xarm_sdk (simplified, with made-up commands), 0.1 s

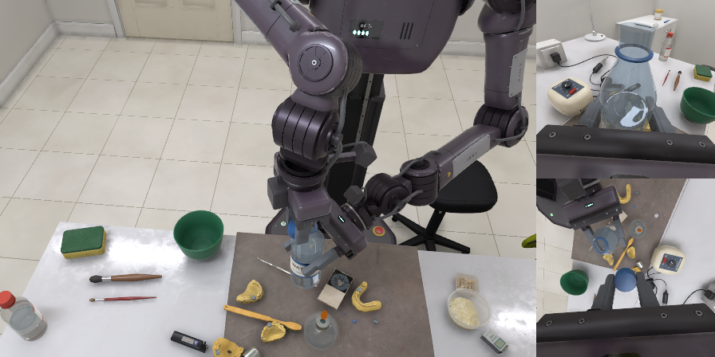R 537 -140 350, 0 0 -100, 93 38 0, 30. L 494 -132 189, 55 -76 -34, -82 -57 -4, 57. Camera 939 -147 913, -66 -6 -75, -10 100 0
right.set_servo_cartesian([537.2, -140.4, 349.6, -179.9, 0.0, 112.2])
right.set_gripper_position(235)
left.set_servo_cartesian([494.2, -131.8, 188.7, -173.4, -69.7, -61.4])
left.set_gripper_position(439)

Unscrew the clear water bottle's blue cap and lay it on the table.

right.set_servo_cartesian([562.5, -183.4, 334.3, -179.8, 0.0, 98.3])
right.set_gripper_position(182)
left.set_servo_cartesian([494.1, -152.6, 187.6, -157.4, -66.6, -79.5])
left.set_gripper_position(404)
